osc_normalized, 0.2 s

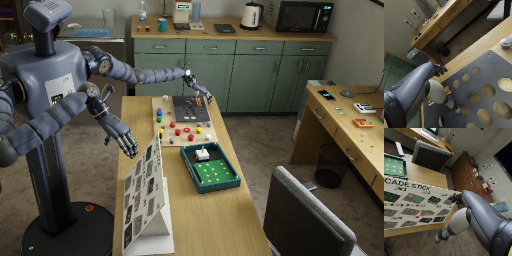R 499 -34 352, 0 0 -100, 97 26 0, 96, tips 15 -12 123, 21 106 124, 4 106 125, -13 107 122, -28 104 102. L 214 854 53, -1 -1 -100, -70 -71 2, 96, tips 15 12 123, 21 -106 124, 4 -107 125, -13 -107 122, -28 -104 102. Base. Camera 1284 -715 1130, -48 68 -55, 79 61 7

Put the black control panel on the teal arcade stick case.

[0.000, 0.000, 0.000, 0.000, 0.000, 0.000, -1.00, 0.000, 0.000, 0.000, 0.000, 0.000, 0.000, 0.000, 0.000, 0.000, 0.000, 0.000, 0.000, 0.000, 0.000, 0.000, -0.004, -0.003, -0.101, 0.000, 0.000, 0.000, -1.00, 0.000, 0.000, 0.000, 0.000, 0.000, 0.000, 0.000, 0.000, 0.000, 0.000, 0.000, 0.000, 0.000, 0.000, 0.000, 0.000, 0.000, 0.000]
